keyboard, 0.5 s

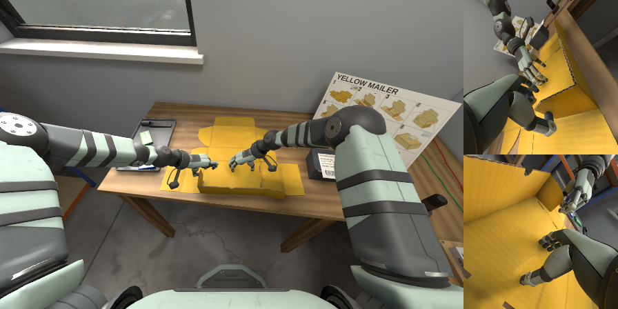R 45 609 402, -1 100 2, -100 -1 2, 69, tips 10 -3 104, 18 79 105, 4 79 105, -10 80 102. L -97 575 367, 17 98 10, -92 19 -35, 30, tips 12 -10 91, 13 -68 91, 5 -37 63, -9 -34 56. Base. Head 0 52. Camera 623, 0 78 62, 100 0 0

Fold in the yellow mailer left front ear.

R> x2 L> d54 f3 s46 e10 j1 x1
